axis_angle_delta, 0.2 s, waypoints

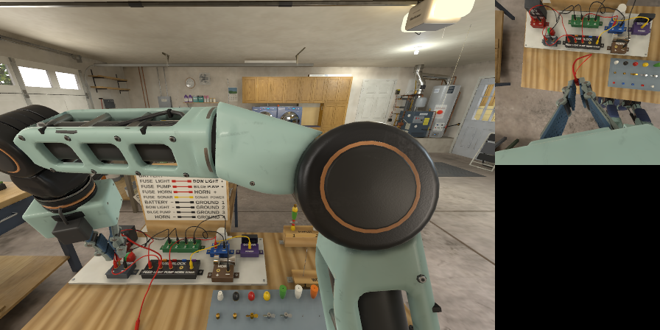R 311 430 373, 33 12 -94, 35 -94 0, 10. Base. Camera 14 136 680, 94 1 -34, 1 -100 0

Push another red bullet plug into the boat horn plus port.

position: 1.5 -2.8 -2.7; rotation: -0.34 0.92 0.19 0.1; gripper: 0.0
base: 0.0 0.0 0.0
